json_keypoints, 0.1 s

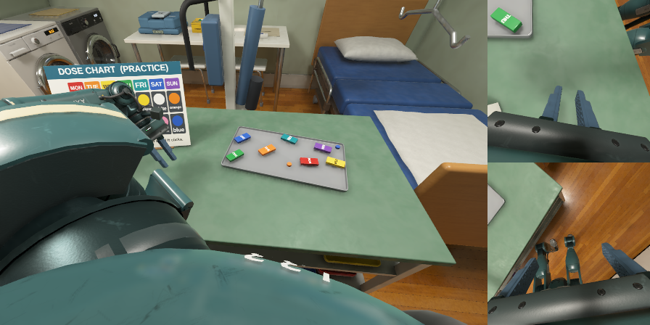R 375 -180 345, 0 0 -100, 0 -100 0, 110. L 222 515 60, 12 -50 -86, -97 -24 0, 25. Base. Head 45 47. Camera 86 56 499, 48 48 -73, 71 -71 0
{"right": {"points": [375.2, -180.3, 464.9, 375.2, -115.3, 344.9, 375.1, -245.3, 344.9]}, "left": {"points": [207.3, 575.6, 162.6, 200.6, 509.9, 60.0, 244.0, 520.6, 60.0]}, "base": [0.0, 0.0, 0.000], "head": [0.783, 0.818]}

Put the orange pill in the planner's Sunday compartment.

{"right": {"points": [375.0, -180.1, 465.3, 375.0, -115.0, 345.3, 375.0, -245.0, 345.3]}, "left": {"points": [249.3, 541.7, 164.4, 242.5, 477.1, 61.0, 285.9, 488.0, 61.1]}, "base": [0.1, 0.0, 0.000]}
